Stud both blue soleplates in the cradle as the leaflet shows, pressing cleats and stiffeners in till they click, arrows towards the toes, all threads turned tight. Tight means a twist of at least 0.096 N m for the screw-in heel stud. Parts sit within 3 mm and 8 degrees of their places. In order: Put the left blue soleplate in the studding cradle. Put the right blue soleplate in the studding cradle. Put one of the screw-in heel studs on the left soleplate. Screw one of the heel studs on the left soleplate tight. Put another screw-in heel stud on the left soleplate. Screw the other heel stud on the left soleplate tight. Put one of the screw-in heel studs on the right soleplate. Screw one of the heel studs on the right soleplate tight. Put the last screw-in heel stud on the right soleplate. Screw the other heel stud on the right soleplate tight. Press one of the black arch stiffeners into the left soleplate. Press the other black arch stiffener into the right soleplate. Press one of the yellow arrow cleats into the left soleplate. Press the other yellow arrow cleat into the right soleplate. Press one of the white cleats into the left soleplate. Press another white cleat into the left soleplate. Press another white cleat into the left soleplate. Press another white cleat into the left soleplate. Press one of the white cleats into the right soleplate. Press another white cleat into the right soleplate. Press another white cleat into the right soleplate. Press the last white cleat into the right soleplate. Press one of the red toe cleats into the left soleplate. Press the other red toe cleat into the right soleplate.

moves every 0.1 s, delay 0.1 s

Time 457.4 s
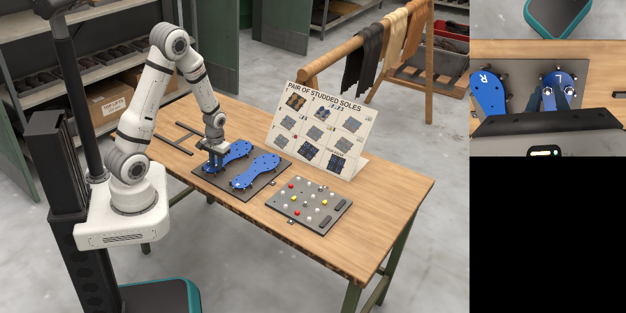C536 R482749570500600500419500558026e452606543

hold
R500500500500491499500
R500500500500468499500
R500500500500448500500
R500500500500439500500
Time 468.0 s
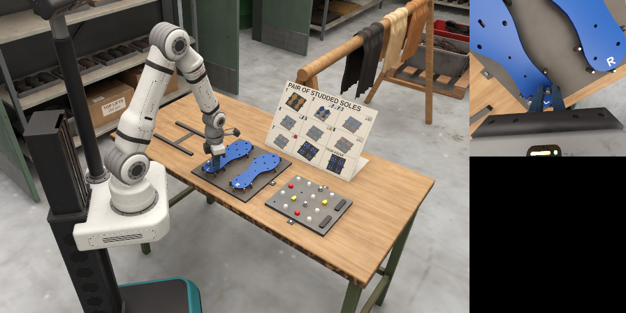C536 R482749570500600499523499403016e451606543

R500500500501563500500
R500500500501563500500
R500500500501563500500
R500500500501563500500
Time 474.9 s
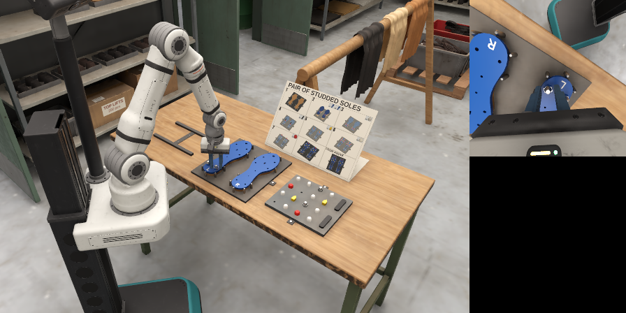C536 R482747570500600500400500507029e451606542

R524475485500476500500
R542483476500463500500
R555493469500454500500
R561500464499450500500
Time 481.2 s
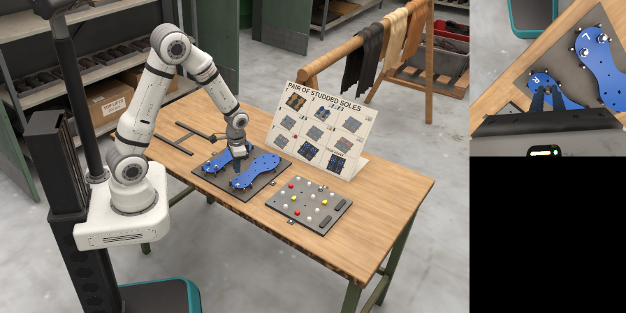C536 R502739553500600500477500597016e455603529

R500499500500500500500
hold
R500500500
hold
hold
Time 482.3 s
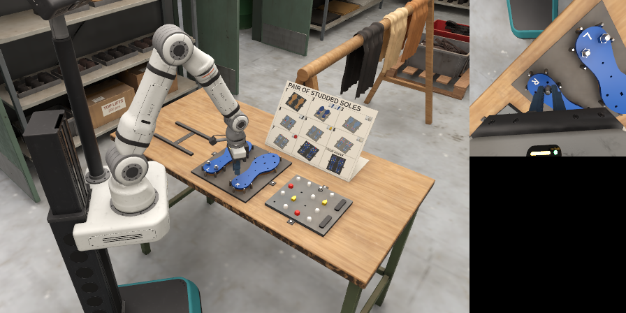C536 R502742553500600500477500597016e458605530

R499513499
R500511500
R500509500
R500507500500504500500
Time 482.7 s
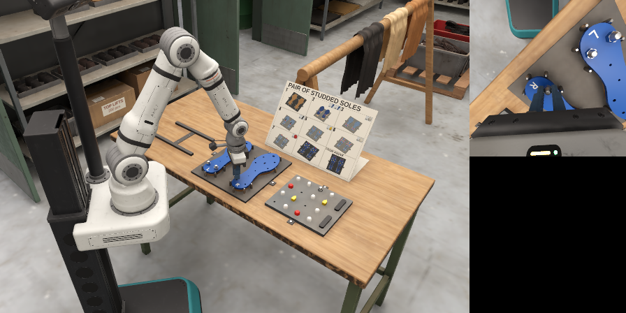C536 R502747553500600500477500597016e461607532

R500503500500525500500
R500501500501548500500
R500502500501561500500
R500502500500564500500
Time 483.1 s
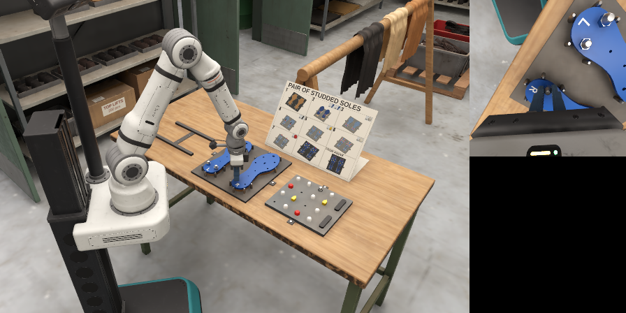C536 R502748553500600500519500598016e462607532

R500502501500565500500
R500502501501566500500
R500502501501566500500
R501502501501565501500
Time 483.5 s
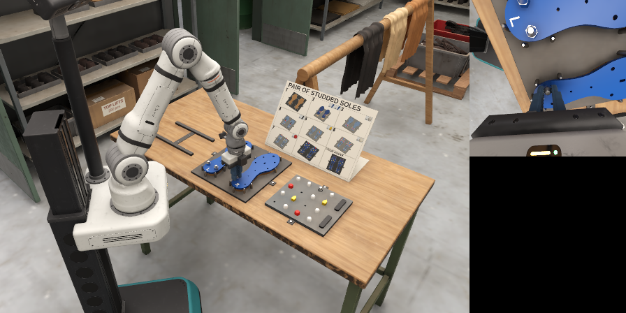C536 R502748553500600500589500546016e462607532

R501502501501565500500
R501502500501565500500
R501502500501565500500
R501502500501565500500
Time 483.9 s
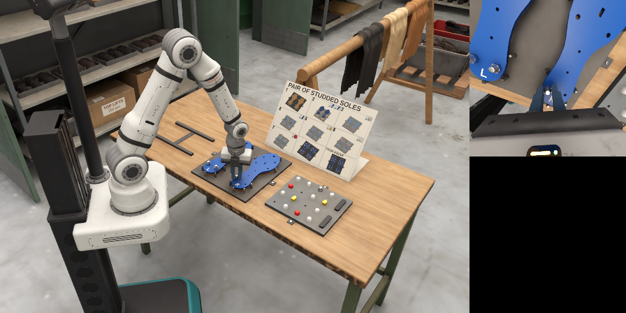C536 R502748553500600500592500460016e462607532

R501502500501565500500
R501502500501565500500
R501502499501565500500
R501502499501565500500
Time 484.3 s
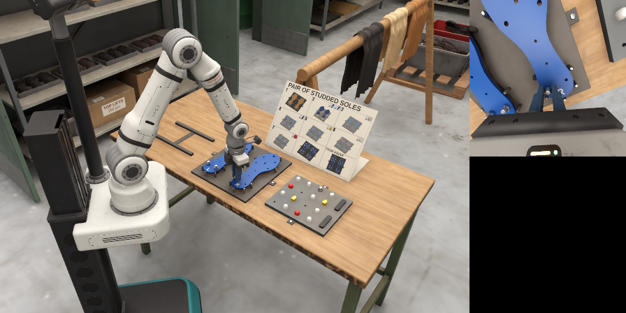C536 R502748553500600500526500403016e462607532

R501502499501565500500
R500502499501565500500
R500502499501565500500
R500502499501565500500
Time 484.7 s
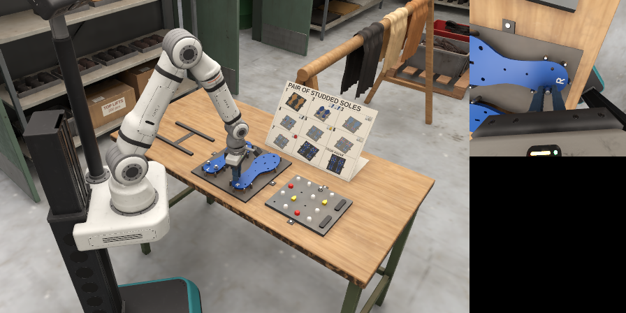C536 R502748553500600500451500413016e462607532

R500502499501565500500
R500502499501565500500
R499502500501565500500
R499502500501565500500
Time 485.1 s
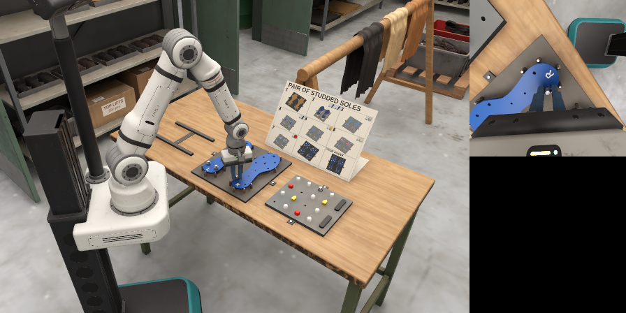C536 R502748553500600500400500495016e462607532

R499502500501565501500
R499502500501561501500
R499502500500541500500
hold
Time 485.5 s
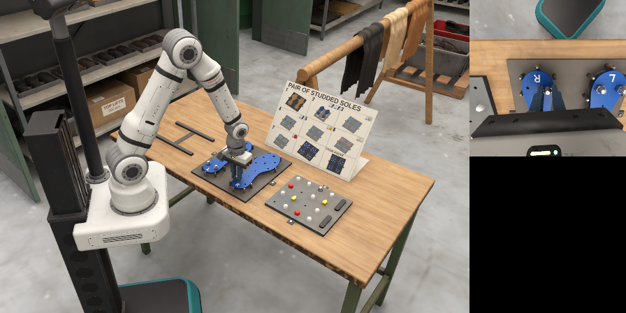C536 R502748553500600500425500566016e462607532

hold
hold
R500500500
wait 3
R500500500500500500510
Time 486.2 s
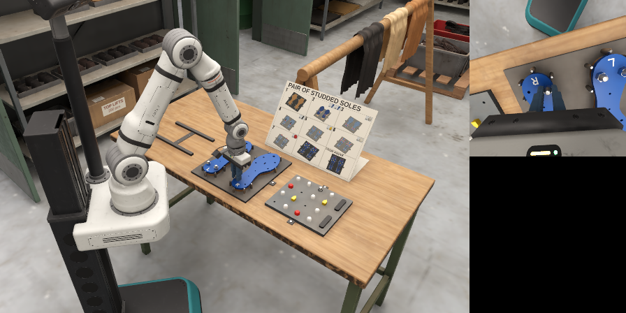C536 R502748553500600500436500577016e462607532

hold
hold
hold
R500500500500499500500
R500500500500482500500
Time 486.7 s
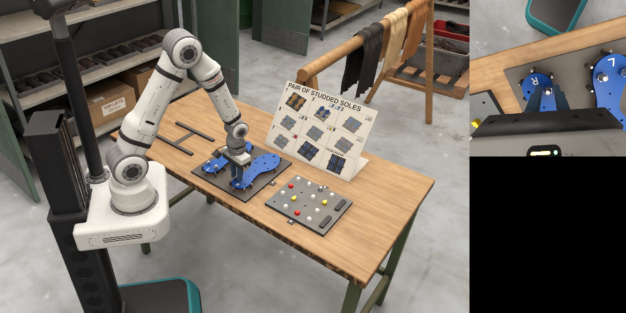C536 R502748553500600500436500577026e462607532

R500501500500459500500
R500501500500443500500
R500500500500439500500
R500500500499438500500
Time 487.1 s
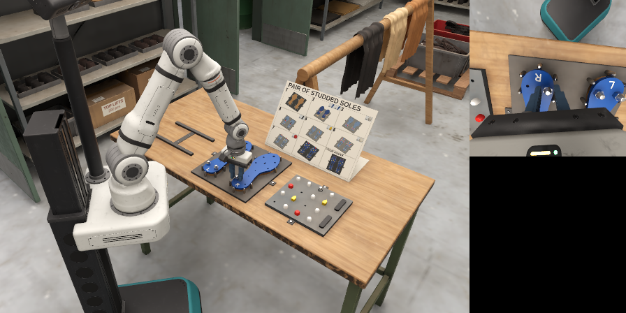C536 R502749553500600500404500530026e462608532

R500500500499437500500
R500500500500437500500
R500500500500437500500
R500500500500437500500
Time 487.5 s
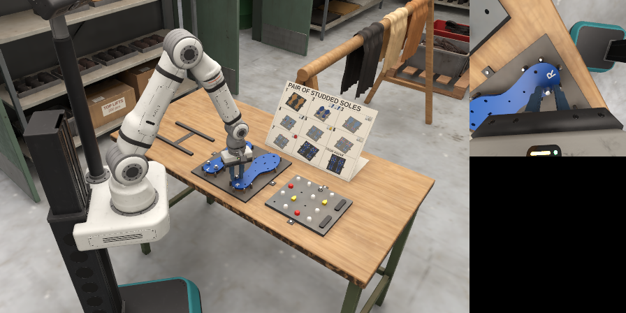C536 R502749553500600500416500446026e462608532

R499500500499437499500
R500499500499437499500
R500499500500437500500
R500500500500437500500
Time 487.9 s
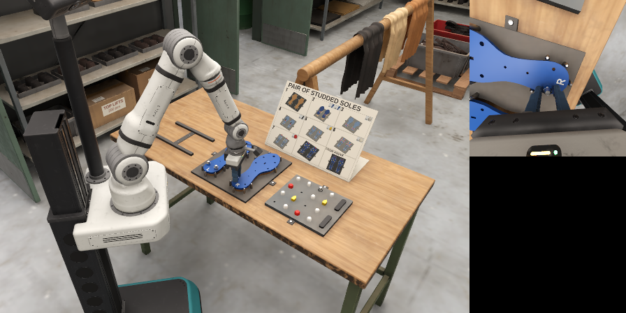C536 R502748553501600500487500401026e462607532

R500500500499437500500
R499500500499437500500
R500500500499437500500
R500500500500437500500
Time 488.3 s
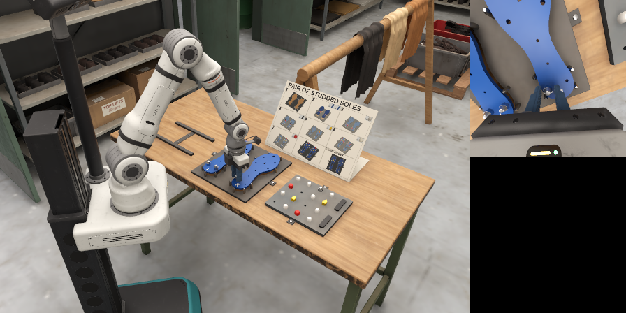C536 R502748553500600500568500426026e462608533

R500500500500437499500
R500500500500437499500
R500500500499437499500
R500500500499438500500
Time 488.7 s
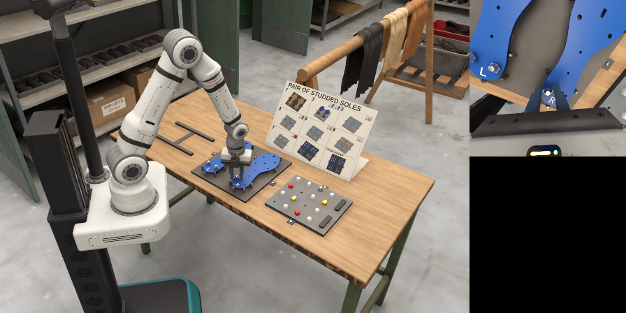C536 R502749553500600500600500494026e462608532

R500500500499438500500
R500499500500437500500
R500499500500437500475
R500500500500454500500
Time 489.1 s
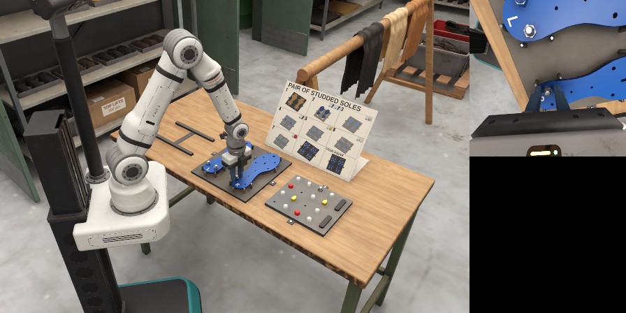C536 R502749553500600500569500572026e462608533

R500500500500478499500
hold
R500500500500501500500
R500500500500518500500
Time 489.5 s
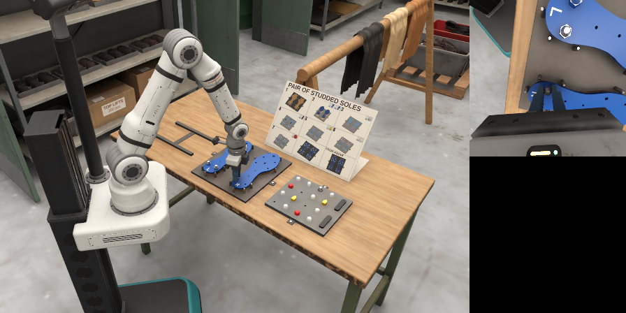C536 R502748553500600500534500594016e462608533

R500500500500541500500
R500500500500557500500
R500500500501562500500
R500500500501563500500
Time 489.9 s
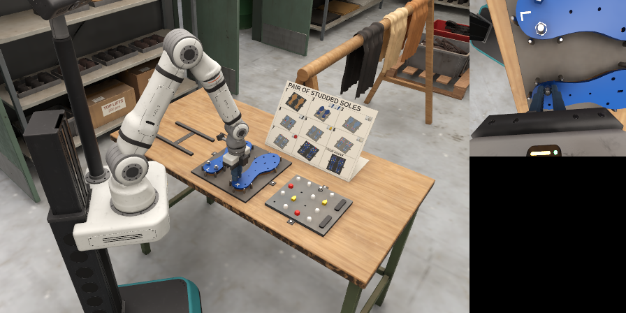C536 R502749553500600500580500560016e462608533

R500500500501563500500
R500500500500563500500
R500500500501563500500
R500500500501563500500
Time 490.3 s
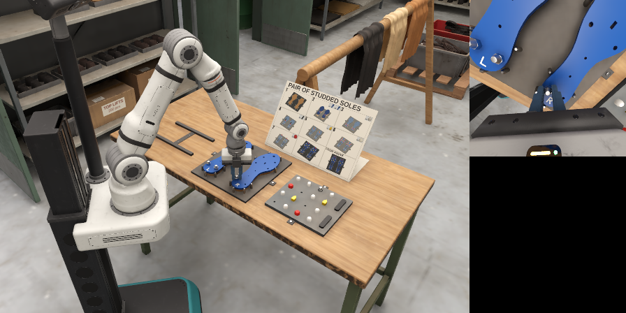C536 R502749553500600499597500478016e462608533

R500500500501563500500
R500500500501563500500
R500500500501563500500
R500500500501563500500
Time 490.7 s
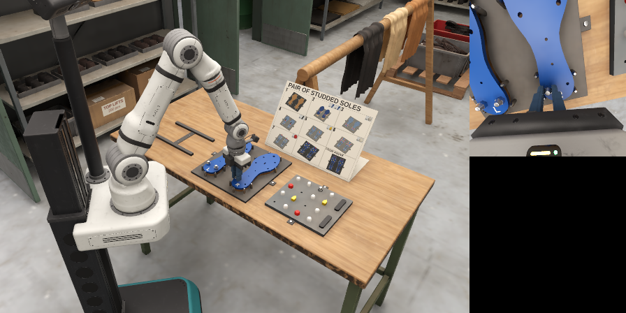C536 R502749553500600500546500411016e462608533

R500500500501563500500
R500500500501563500500
R500500500501563500500
R500500500501563500500
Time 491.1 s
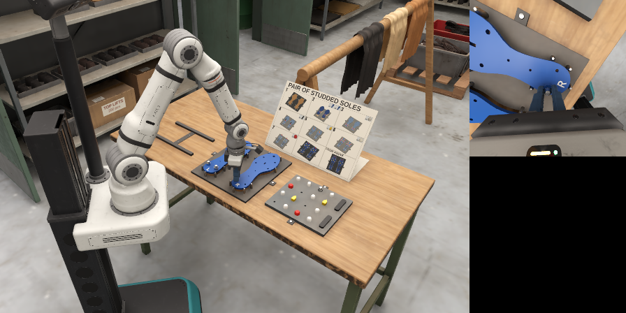C536 R502749553500600499471499404016e462608533

R500500500501563500500
R500500500501563500500
R500500500501563500500
R500500500501563499500
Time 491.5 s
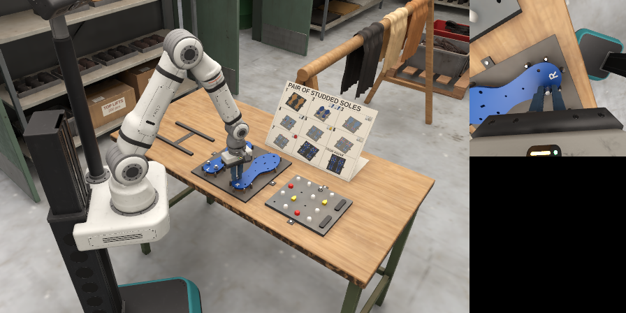C536 R502749553500600499408499460016e462608533

R500500500501563499500
R500500500501563500500
R500500500501562500510
R500500500500545500500
